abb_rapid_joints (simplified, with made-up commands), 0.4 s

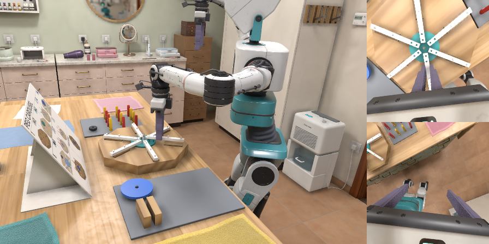R joints 153 38 -112 102 -39 101 -121, 330 -174 1250, 0 0 -100, 0 -100 0, 128. L joints 97 68 -97 114 92 -88 -130, 407 316 955, 0 0 -100, 6 -100 0, 13. Torso joints 386. Base. Camera 158 1313 1442, 14 -91 -38, -98 -17 5
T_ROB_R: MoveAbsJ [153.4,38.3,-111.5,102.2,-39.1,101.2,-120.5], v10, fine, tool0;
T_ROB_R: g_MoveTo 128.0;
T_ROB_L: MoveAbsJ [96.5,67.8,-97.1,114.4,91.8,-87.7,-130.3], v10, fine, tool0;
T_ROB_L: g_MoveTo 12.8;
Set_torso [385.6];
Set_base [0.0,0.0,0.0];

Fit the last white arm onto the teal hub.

T_ROB_L: MoveAbsJ [95.5,67.4,-97.6,114.1,90.8,-87.2,-130.1], v30, fine, tool0;
T_ROB_L: g_MoveTo 0.0;
